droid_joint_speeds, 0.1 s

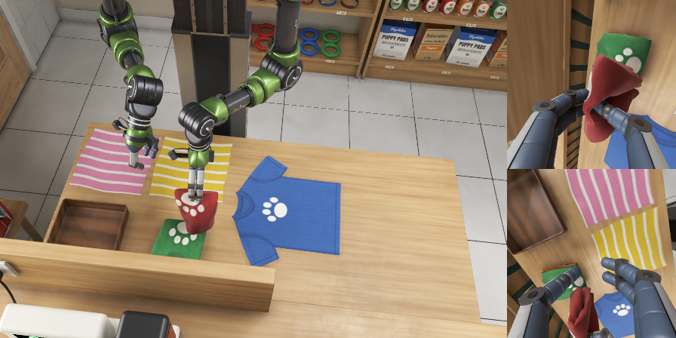R joints -26 -25 132 -28 -78 -135, 336 -151 232, -1 0 -100, -94 34 1, 29, tips 0 -24 146, 12 22 147, -12 22 147. L joints -39 -8 113 -2 -103 38, 436 14 215, 69 0 -73, -73 0 -69, 1, tips 0 8 143, 12 -11 146, -12 -9 145. Torso joints 788. Base. Camera 1097 177 1356, -56 -1 -83, -6 100 4

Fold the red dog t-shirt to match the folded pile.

[0.00, 0.00, 0.00, 0.00, 0.00, 0.00, 0.77, 0.000, 0.000, 0.000, 0.000, 0.000, 0.000, 0.000, 0.000, 0.000, -0.10, -0.26, 0.26, 0.10, -0.17, 0.27, 1.00, 0.000, 0.000, 0.000, 0.000, 0.000, 0.000, 0.000, 0.000, 0.000, 0.000, 0.000, 0.000, 0.00]
